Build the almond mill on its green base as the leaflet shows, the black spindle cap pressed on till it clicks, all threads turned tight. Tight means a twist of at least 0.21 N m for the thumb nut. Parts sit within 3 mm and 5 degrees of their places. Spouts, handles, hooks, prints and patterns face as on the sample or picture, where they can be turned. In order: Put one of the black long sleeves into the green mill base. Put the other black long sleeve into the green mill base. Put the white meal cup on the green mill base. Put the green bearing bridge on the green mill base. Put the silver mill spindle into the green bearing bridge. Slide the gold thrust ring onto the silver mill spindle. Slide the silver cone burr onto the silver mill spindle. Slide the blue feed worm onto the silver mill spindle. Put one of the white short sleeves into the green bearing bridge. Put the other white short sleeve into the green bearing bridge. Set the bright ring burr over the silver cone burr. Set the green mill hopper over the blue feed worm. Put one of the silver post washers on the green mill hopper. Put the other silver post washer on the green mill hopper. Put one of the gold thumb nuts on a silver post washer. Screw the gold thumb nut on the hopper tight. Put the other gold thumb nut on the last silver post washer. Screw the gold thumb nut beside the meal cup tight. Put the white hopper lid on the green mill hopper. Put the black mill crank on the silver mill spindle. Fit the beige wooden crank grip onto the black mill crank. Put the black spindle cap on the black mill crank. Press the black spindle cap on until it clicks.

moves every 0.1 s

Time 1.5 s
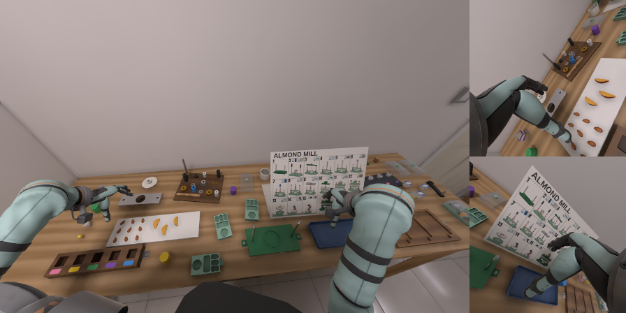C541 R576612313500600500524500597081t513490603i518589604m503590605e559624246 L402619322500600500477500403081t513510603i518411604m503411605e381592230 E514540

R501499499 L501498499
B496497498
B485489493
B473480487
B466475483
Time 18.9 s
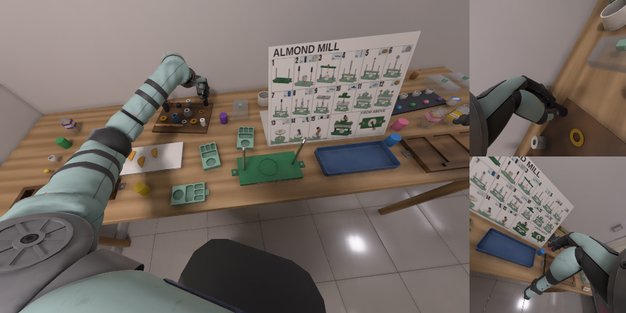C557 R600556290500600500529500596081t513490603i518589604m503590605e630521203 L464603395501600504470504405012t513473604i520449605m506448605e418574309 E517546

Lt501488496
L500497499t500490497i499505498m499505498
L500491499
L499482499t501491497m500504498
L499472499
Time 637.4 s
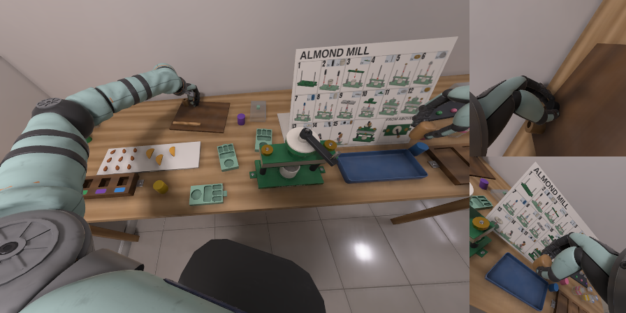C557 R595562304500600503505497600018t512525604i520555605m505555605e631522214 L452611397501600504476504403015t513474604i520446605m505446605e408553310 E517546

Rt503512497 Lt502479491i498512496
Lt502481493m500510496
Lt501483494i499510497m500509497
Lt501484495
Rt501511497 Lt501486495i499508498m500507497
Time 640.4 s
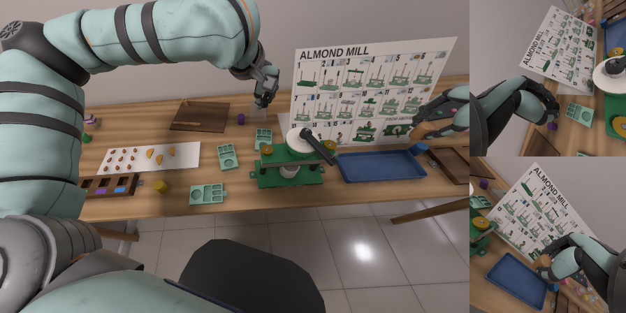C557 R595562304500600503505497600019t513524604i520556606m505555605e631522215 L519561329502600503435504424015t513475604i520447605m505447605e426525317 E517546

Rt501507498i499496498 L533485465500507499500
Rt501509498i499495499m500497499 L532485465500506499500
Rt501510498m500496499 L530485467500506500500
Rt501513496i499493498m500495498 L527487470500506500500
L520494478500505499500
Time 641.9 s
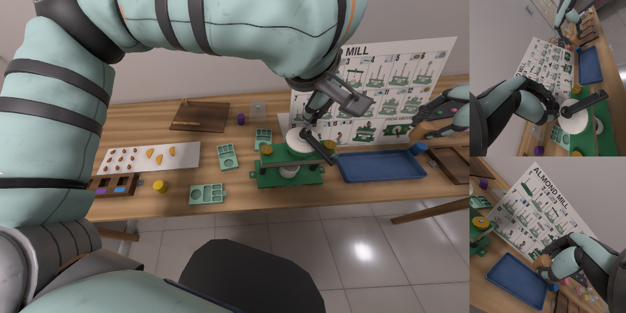C557 R595562304500600503505497600018t513524604i520556606m505555605e631522215 L538555309503600503426504433015t513475604i520447605m505447605e449517317 E517546

hold
Rt501509498i499495499m500496499
Rt501510497i499494498m500495498
Rt502511497i499493498
hold
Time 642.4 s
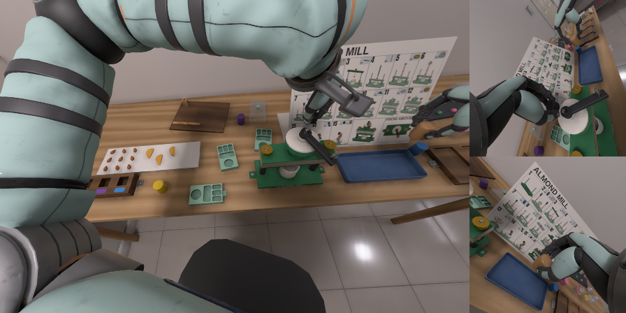C557 R595562304500600503505497600018t513525604i520555605m505555605e631522215 L538555309503600503426504433015t513475604i520447605m505447605e449517317 E517546

L498499499
Rt501512497
L498499500
Lt502493498
Rt501511497
hold
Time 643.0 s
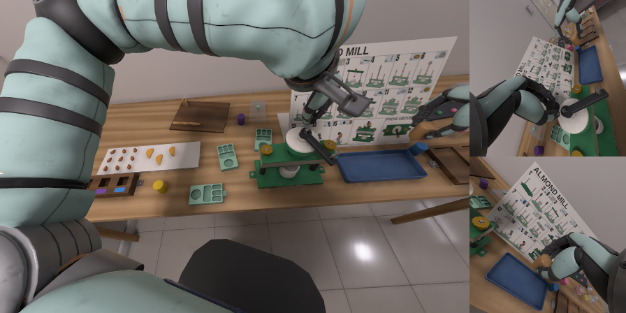C557 R595562304500600503505497600018t513525604i520555605m505555605e631522215 L538555309503600503426504433015t513475604i520447605m505447605e448517317 E517546

Rt501509498i499495499m500497499 L499500499
L499502498t500492498i499505498
L499503498
Rt501508498 L499504499
Rt501507498i499495499m500497499 L499504499t501490498m500504499
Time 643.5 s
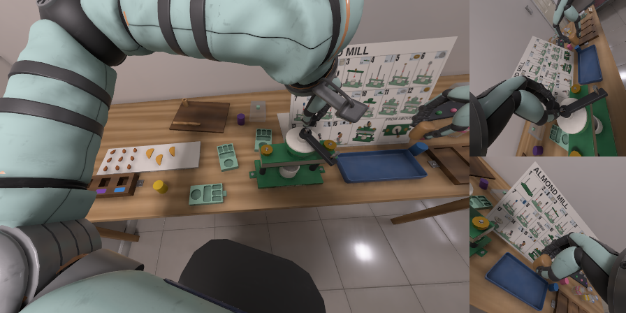C557 R595562304500600503505497600018t513525604i520556606m505555605e631522215 L538557309503600503426504433015t513475604i520447605m505447605e449518317 E517546

Ri499496499 L499503498t501489497i499506498m500505498
Rt501506499m500498500 L499503498
L499504499t501490497m500504498
Rt501507498m500497499 L499504499t501491498i499505499
L499503499t501492498m500503499
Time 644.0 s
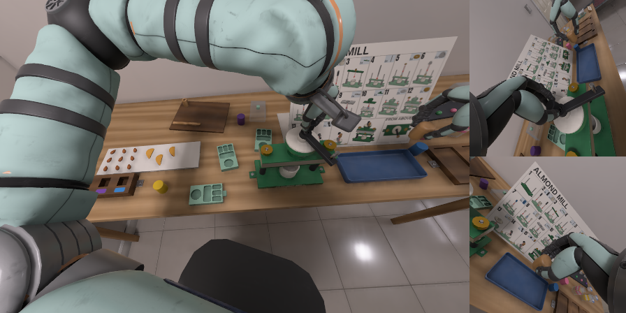C557 R595562304500600503505497600019t513524605i520556606m505555606e631522215 L538560309503600503426504433014t513474604i520447605m505448604e449519318 E517546

Rt501505498i499497499m500498499 L499503499
Rt501505499 L498504499t501493498
Rt501507498i499495499m500497499 L498504499t501494498i499504498m500502499
Rt501511497i499493498m500496498 L498504499t500495499i499504499
Rt501513496m500495498 L499503499i499503499
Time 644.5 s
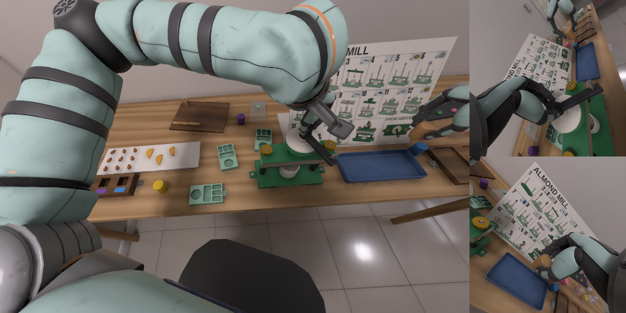C557 R595562304500600503505497600018t513525604i520556605m505555605e631522215 L538563308503600503426504433015t513475604i520447605m505447605e449521318 E517546

Ri499493498 Lt501492498i499504499m500503499
Rt501513496 Lt501490497i499505498
Rt501514496i499492498m500495498 Lt501491497
Lt501492498
Lt500496499i500503499m500502499
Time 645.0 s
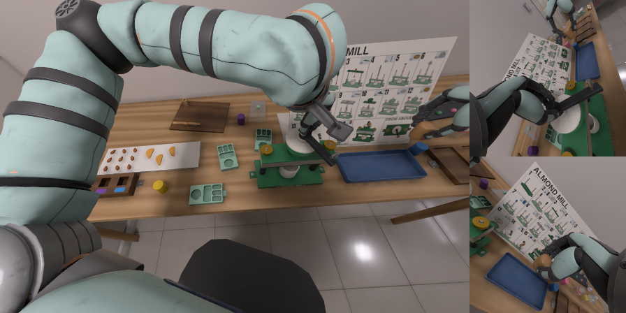C557 R595562304500600503505497600017t513525604i520556605m506555605e631522215 L538564308503600503426504433015t513475604i519447605m505447604e449521318 E517546

Rt502513496 Lt500500501i500500501m500501500
Lt500501500i500499500m500499500
Rt502512497i499493498 Lt500501500i500498500m500498500
Rm499495499 Lt500502500i500497500m500497500
Rt501511497 Lt500503500i500497500m500497500
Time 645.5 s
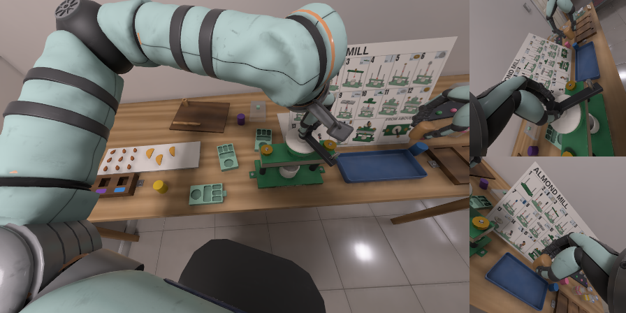C557 R595562304500600503505497600018t513525604i520556605m505555605e631522215 L538564308503600503426504433019t513477604i520445605m505446604e449521318 E517546

Rm500496499 Lt500505500i500495500m500494500
Rt501510497i499494498
Rt501509498i499495499m500497499 Li500496500m500496501
Rt501508498
Lt500501500
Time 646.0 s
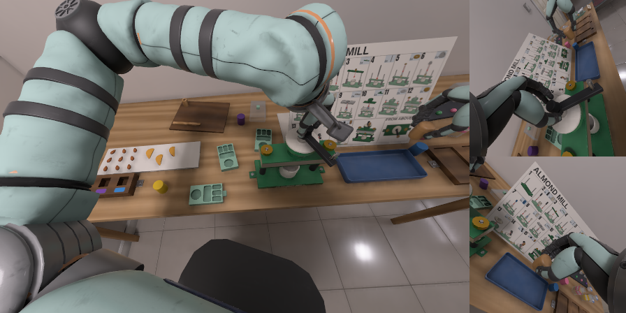C557 R595562304500600503505497600018t513525604i520556605m505555605e631522215 L538564308503600503426504433030t513482604i520440605m505439605e449521318 E517546

Rt500508498m500497499
Rt500507498m500498499
Ri500495499
Rt500506498
Rt501507498 L498495500
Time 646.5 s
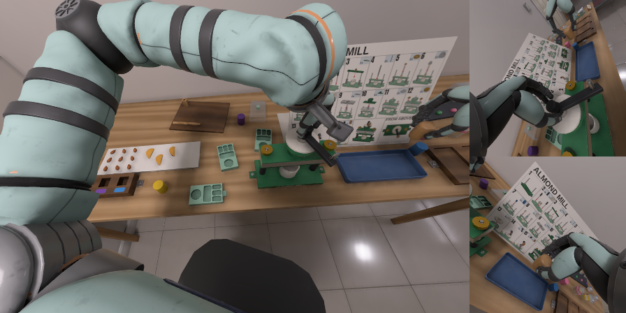C557 R595562304500600503505497600018t513525604i520556606m505555605e631522215 L538564308503600503426504433030t513482604i520439605m505439605e449521318 E517546

Rt501508498m500497499 L498488500
Rt501510498i499494499m500496499 L499484499
Rt501510497i499494498 L499482499
L499482499
Rt501508498i499495499m500497499 L499485499
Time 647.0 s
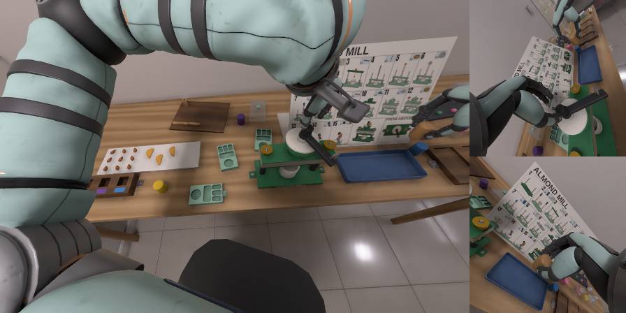C557 R595562304500600503505497600018t513525604i520556605m505555605e631522215 L538556309503600503426504433030t513482604i520439605m505439605e449517317 E517546

Ri499495499 L499489499
Rt501509498i499494499m500496499
L498498499
Rm500497499
Rt501507498i499496499
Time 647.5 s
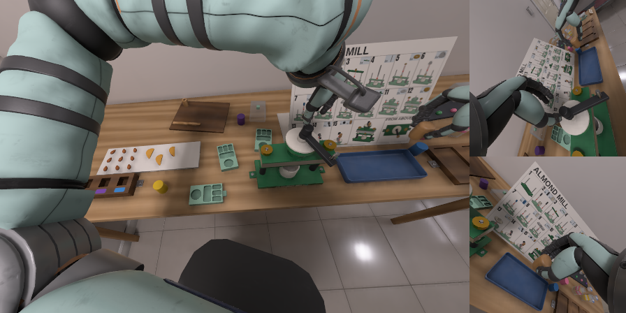C557 R595562304500600503505497600018t513525604i520556606m505555606e631522215 L538553308503600503426504433030t513482604i520439605m505439605e449515316 E517546

Rt501506499i499497499m500498499 B496498504
Rt501505499m500499499 B485492514
Rt501504499 B472485527
Rt501505499 B464479536
Rt501507498i500495498m500498499 B462478538
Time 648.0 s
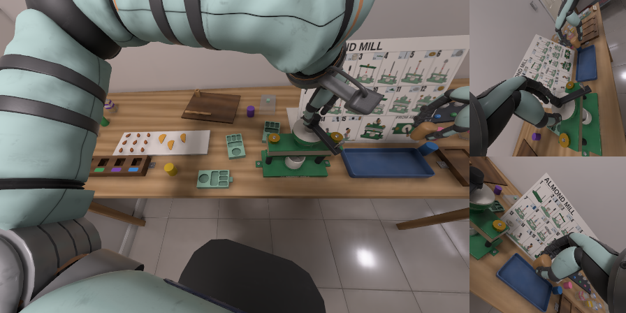C557 R595562303501600503505497600019t513524604i520556606m505555605e631522214 L538553307503600503426505433030t513482604i520439605m505439605e450515319 E517546

Rt501509497m500497499 B466481533
Ri499494498 B477487521
Rt501512497i499493499m500495499 B492495508
Rt502516495i498491498m500493498
Rt502517494i498490497 L498501506499501500500
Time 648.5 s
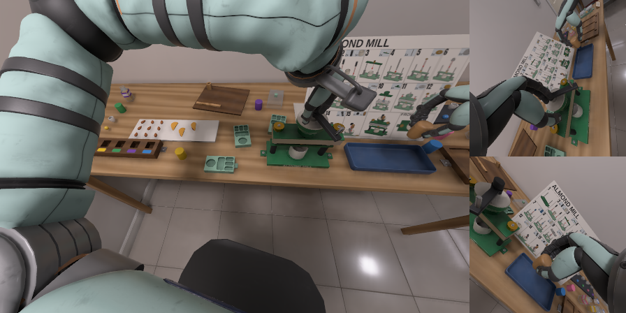C557 R595563305500600503505497600017t513526604i520556605m505555605e630522215 L538554309503600503426504433030t513482604i520439605m505439605e448516316 E517546

Rt502515495
Rt501512496i499492498m500495498
Rt501511497
Rm500496498 L499498498
Rt501510497i499493498
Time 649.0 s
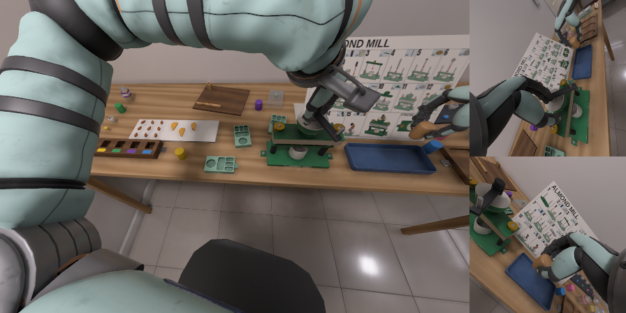C556 R595562304500600503505497600017t513525604i520556605m505554605e631522215 L538553309503600503425504434030t513482604i520439605m505439605e449515317 E517546

Rm500496499
Rm500497499
L496498499
L488498502500501500500
R496497499500499500500 L479498508500503500500
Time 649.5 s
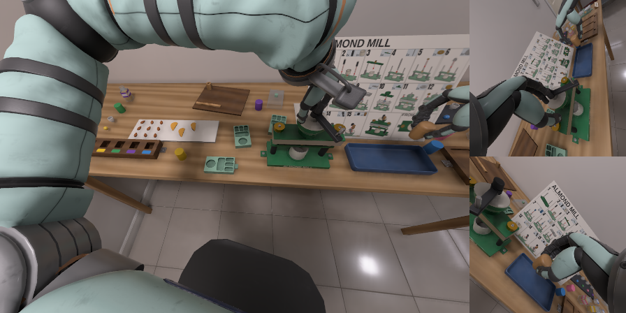C556 R595562304500600503504497600018t513525604i520556605m505555605e630522215 L535553310503600503424504435030t513482604i520439605m505439605e446516317 E517546

R488492500501496500500 L469498513500505500500
R477488501502493500500 L461499517500505500500
R465486501503489500500 L458499518500505500500
R456484501504486501500 L457499518500506500500
R452484501504485501500 L458498518500506500500
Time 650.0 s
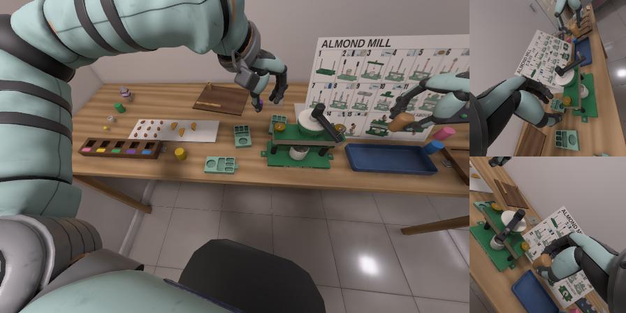C557 R578556305499600508485492599018t513525604i520556605m505555605e630522220 L514553320504600503418505443030t513482604i520439605m505439605e423523315 E517546

R452484501504484501500 L459498517500505501500
R455485501504485501500 L461499516500505501500
R461488501503487501500 L467499514500504500500
R473495500502490501500 L476498510500503500500
R485501499502494500500 L485498506500502501500
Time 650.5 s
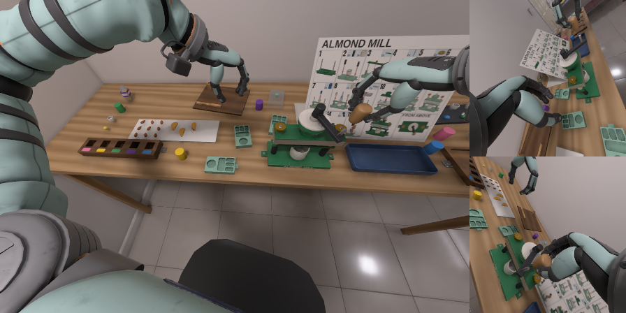C557 R558551306495599513463486592018t513525604i520556605m505555605e628521233 L497553327504600502414505450030t513482604i520439605m505439605e404527306 E517546

R494501499 L494498502
L499499499
R501499499500500501500
R500499499
hold
hold
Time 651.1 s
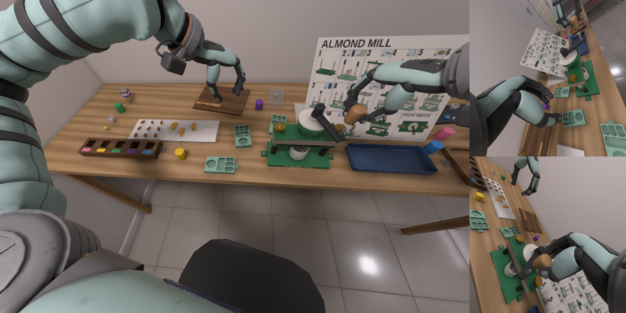C557 R557552306495599514461485591018t513525604i520556605m505555605e627522235 L496553328503600502414504450030t513482604i520439605m505439605e402527305 E517546

hold
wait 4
R500499498 L501498499
hold
R501499499
hold
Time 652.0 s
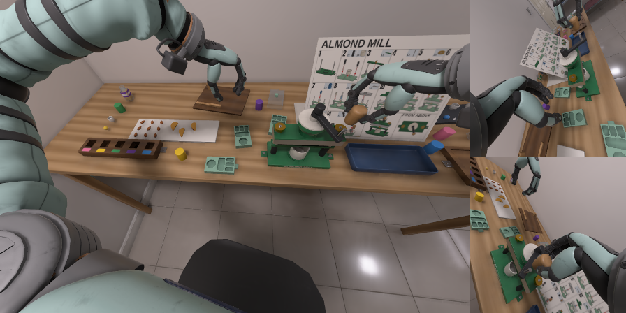C557 R557552306495599514462485591018t513525604i520556605m505555605e627522234 L496553328503600502414504450030t513482604i520439605m505439605e403527305 E517546

hold
hold
R499500499
R500502499
R501503499
R501504499
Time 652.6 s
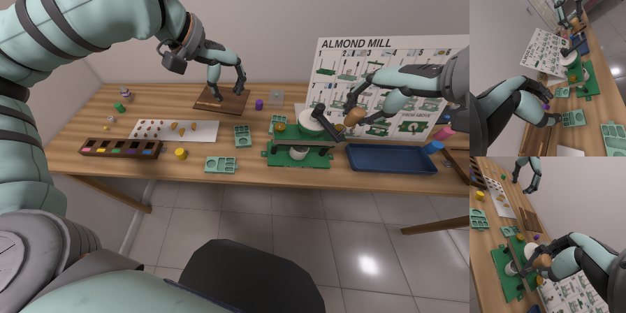C557 R558553306495599513462486591018t513525604i520556605m505555605e628522234 L496553328503600502414504450030t513482604i520439605m505439605e403527305 E517546

R501504499
R500503499
R500503499
R501504499
R501504499
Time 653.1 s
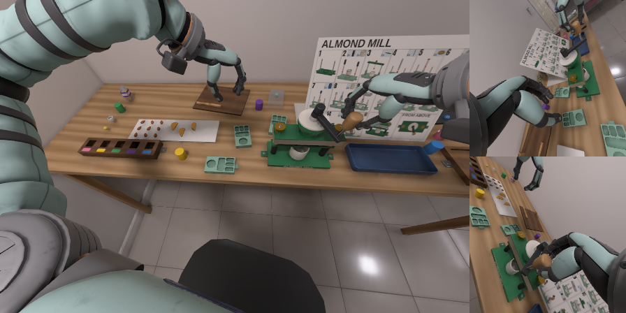C557 R558556306495599514462485591018t513525604i520556605m505555605e628524234 L496553328503600502414504450030t513482604i520439605m505439605e403527305 E517546

R500504499
R500504499
R500504499
R499504499t501511497m500495498
R499505499i499493498
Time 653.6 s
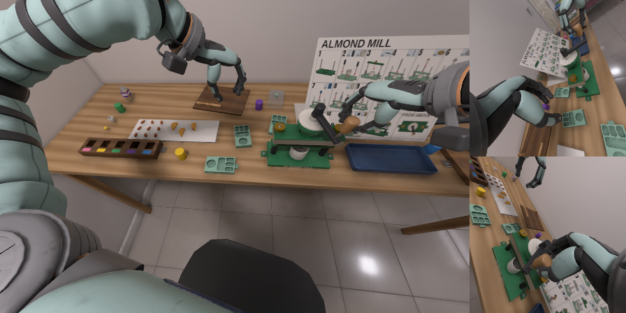C557 R558559306495599514461485591017t512525604i520556605m505555605e628525234 L496553328503600502414504450030t513482604i520439605m505439605e403527305 E517546

Rt502512496
hold
R500499499
hold
Rt501514496i499491498m500495498
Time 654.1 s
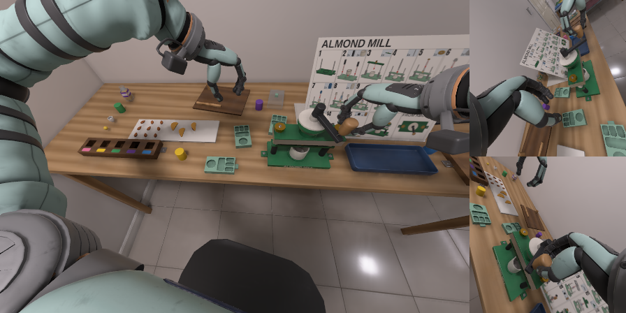C557 R558560306495599514461485591017t513525604i520556605m505555605e628525234 L496553328503600502414504450030t513482604i520439605m505439605e403527305 E517546

R499501499
R499506500
R500508501t502513496
R500508500t502512497i498493498
R499505499t502511497m500496499
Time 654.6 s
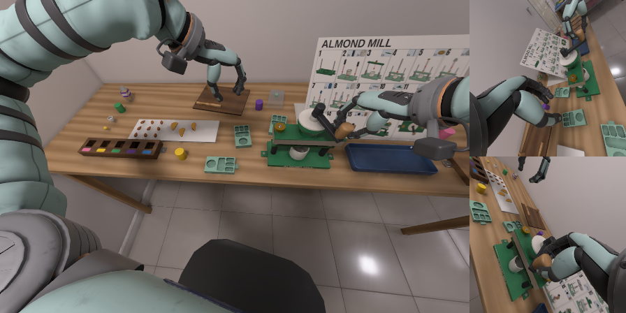C557 R558564307495599514462485591017t512525604i520555605m505554605e629527235 L496553328503600502414504450030t513482604i520439605m505439605e403527305 E517546

R499501499t502510497i499494498m500497499
hold
hold
hold
Rt501512497i499493498m500496499
hold
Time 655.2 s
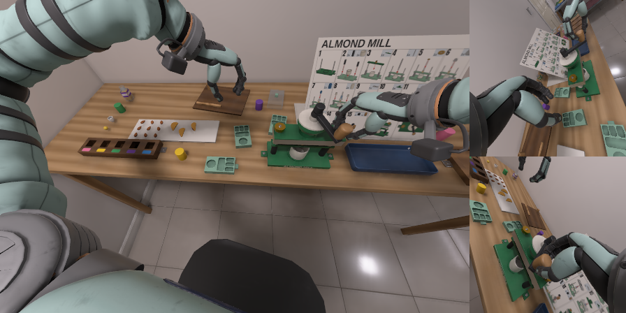C557 R558564307495599514462485591017t513525604i520555605m505554605e629527235 L496553328503600502414504450030t513482604i520439605m505439605e403527305 E517546

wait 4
Rt501510497i499494499m500497499
Ri499495499m500498499
Rt501509498
Rt501508498
Rm500498500
hold
hold
hold
Rt501507498i499496499
hold
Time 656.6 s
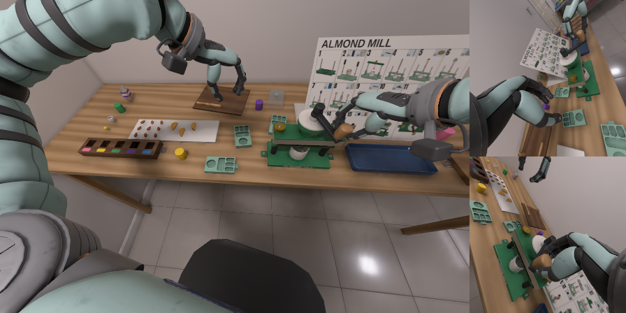C557 R558564307495599514462485591018t513525604i520556605m505555605e629527235 L496553328503600502414504450030t513482604i520439605m505439605e403527305 E517546

Rt501506498m500499499
Rt501507498
Rm500498499
R500499499t502510497i499494498m500497499
R502499500t502514496i499492498m500495499
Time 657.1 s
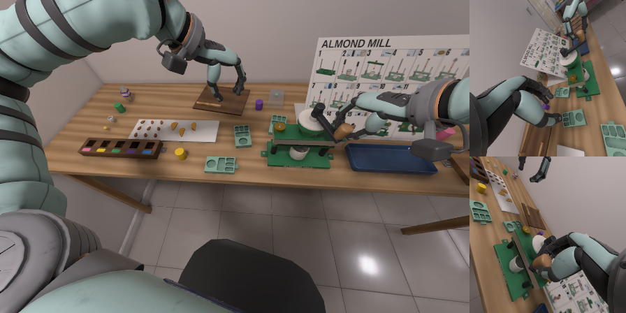C557 R558564307495599514461485591018t513525604i520556605m505555605e629527235 L496553328503600502414504450030t513482604i520439605m505439605e403527305 E517546

R504499501t501509498i499495499m500497499
Rt500502500i500499500m500499500
Rt500499500i500501500m500501500
Rt500498500i500502500m500502500
Rt500498500i500502500m500503500
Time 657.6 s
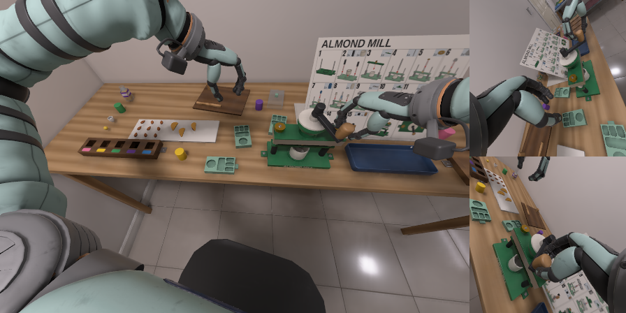C557 R559564307495599514462485591021t513523604i520557605m506556605e629527234 L496553328503600502414504450030t513482604i520439605m505439605e403527305 E517546

Rt500497500i500503500m500504500
Rt500495500i500505500m500505500
Ri500504500m500504500
Rt500496500m500503500
hold
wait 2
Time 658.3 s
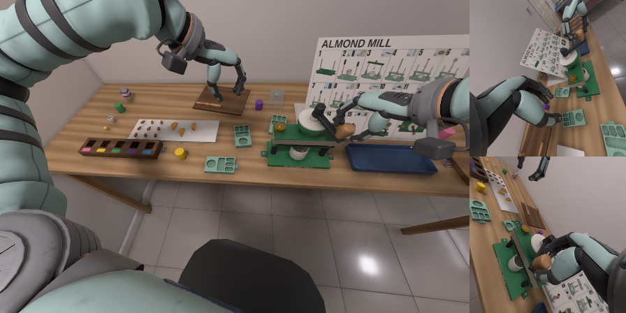C557 R559564307495599514462486591032t513517604i520562605m506562605e629527234 L496553328503600502414504450030t513482604i520439605m505439605e403527305 E517546

R500492499
R500485499
R499484499
R499487498e498493500
R500493498e499495499
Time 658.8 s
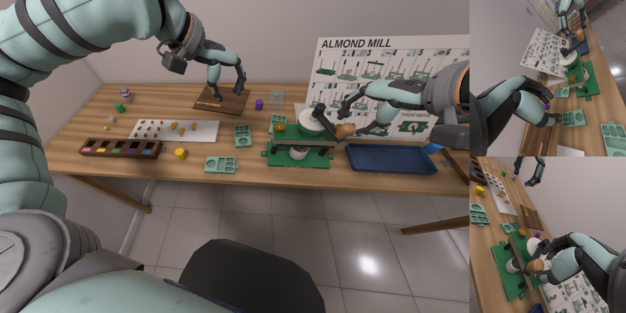C557 R559559307495599514462486591033t513517604i520562605m506562605e628524234 L496553328503600502414504450030t513482604i520439605m505439605e403527305 E517546

R500497499
hold
hold
Rt504501501i500503500m500501500
Rt524513498i501519499m500511502
Rt541531488i502540491m500534501
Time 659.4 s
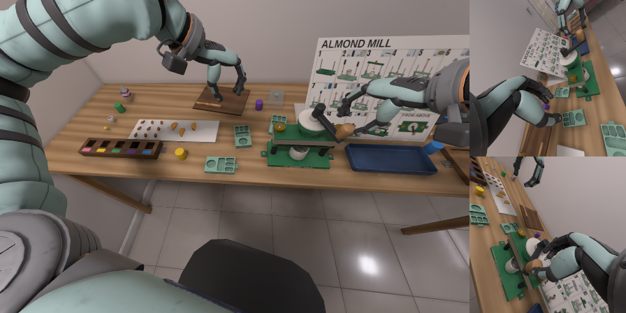C557 R559558307495599514462486591036t525522605i521572606m506568607e628524234 L496553328503600502414504450030t513482604i520439605m505439605e403527305 E517546

Rt541547473i502548482m499548493
Rt519555463i501540478m498551482
Rt497546466i500520485m498532484
Rt488528479i500508493m499516489
Rt494509492i499498501m499503497
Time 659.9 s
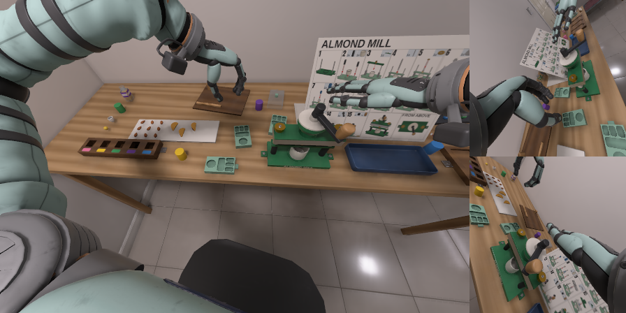C557 R559558307495599514462486591024t551584564i523618585m504623591e628524234 L496553328503600502414504450030t513482604i520439605m505439605e403527305 E517546

Rt496496504i494481515m499484509
Rt494483510i492453523m499444512
Rt484471510i493433518m501419486
Rt474462502i497444507m502432464
Rt476467495m502465460
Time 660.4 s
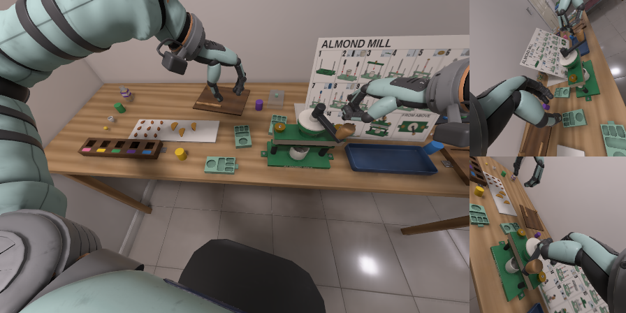C557 R559558307495599514462486591000t532554573i514551607m504540577e628524234 L496553328503600502414504450030t513482604i520439605m505439605e403527305 E517546

Rt483480495i501486498
Rt492491497i500496499
Rt496495498i500496499m500500497
R499493501500501501500t497497499i500496499
R497484503501502502500i500496499
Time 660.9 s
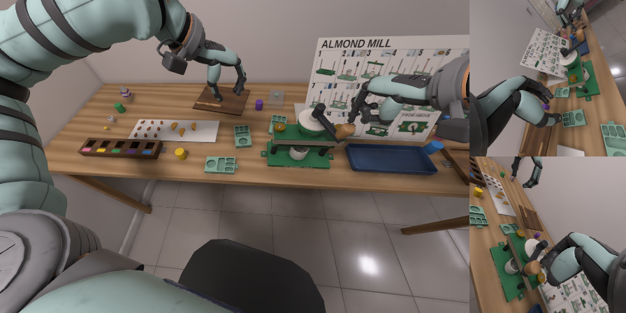C557 R559556308494599514463485592000t518538568i514542605m505537562e628524234 L496553328503600502414504450030t513482604i520439605m505439605e403527305 E517546

R494482509503505502500
R491487516505509504500t500499500
R488493521507511506500
R487497524508513506500
R488500522507512506500
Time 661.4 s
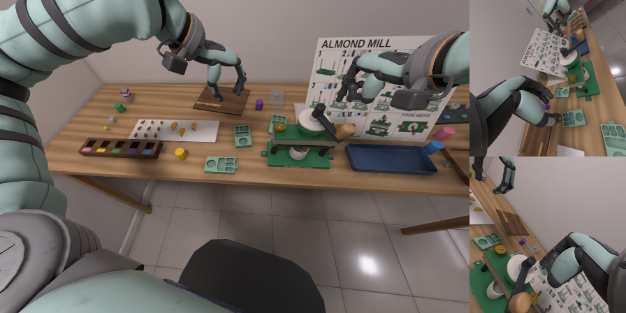C557 R553552319489596526482473595000t518537568i514540605m505537562e625523243 L496553328503600502414504450030t513482604i520439605m505439605e403527305 E517546

R490504517506510505500
R493508511505507503500
R497512504
R499513499
R500512498
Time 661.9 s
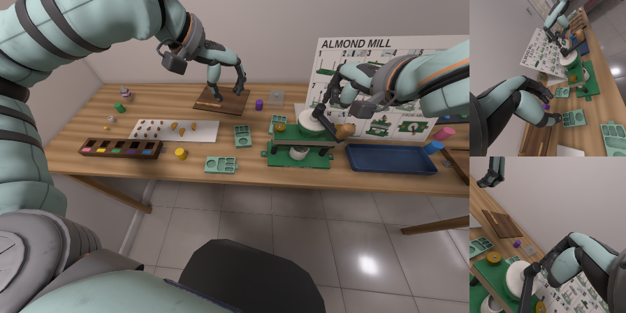C557 R551558324487594532491467594000t518537568i514540605m505537562e622528249 L496553328503600502414504450030t513482604i520439605m505439605e403527305 E517546

R500508498
hold
hold
hold
R500499499
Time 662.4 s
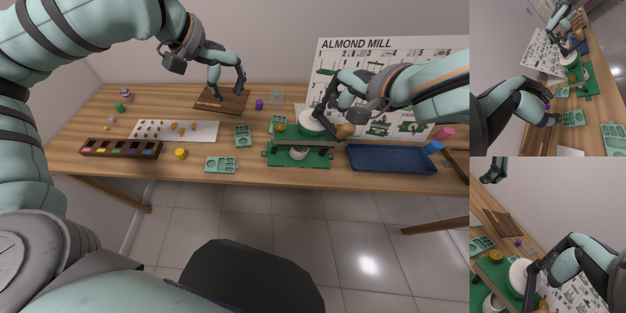C557 R551560324487594532491467594000t518537568i514540605m505537562e623529249 L496553328503600502414504450030t513482604i520439605m505439605e403527305 E517546

R500502499
R500504499
R500506499
R500509499 L500499499
R500511500
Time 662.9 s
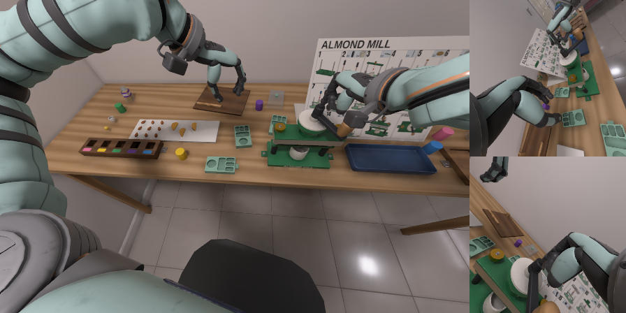C556 R551561324487594533491466594000t518537568i514543605m505537562e623530250 L496553328503600502414504450030t513482604i520439605m505439605e403527306 E517546

R500512501
R500513502
R500514502
R501514502
R501515502i501493498
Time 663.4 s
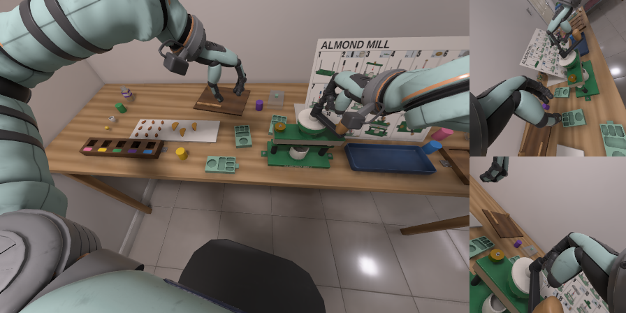C556 R551561325487593534491465593000t518537568i514546606m505537562e623531251 L496554329504600502414504450030t513482604i520439605m505439605e404527307 E517546

R500515502497500500500
Ri501492498
R501515502i502491497
Ri502490497
Ri502490497
Ri501491497
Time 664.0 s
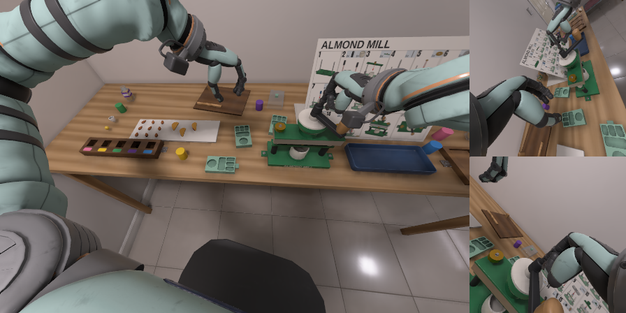C556 R551561325487593534491465593000t518537568i514543606m505537562e623531251 L496554329504600502414504450030t513482604i520439605m505439605e404527307 E517546

Ri501490496
R500516501
Ri502489496
hold
Ri503485494
